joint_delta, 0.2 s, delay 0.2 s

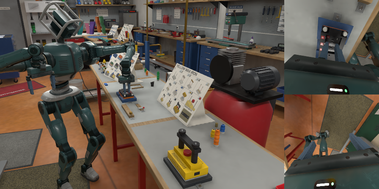R joints 109 75 -86 118 -74 108 -134, 358 -333 232, 0 0 -100, 0 -100 0, 110. L joints 100 60 -110 117 -91 78 26, 398 256 58, 0 0 -100, -51 -86 0, 20. Torso joints 392. Base. Camera 1484 -847 622, -61 71 -36, 76 65 -1

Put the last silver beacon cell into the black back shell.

R500500500499500500499500 L502428530405538519477538 B500500500
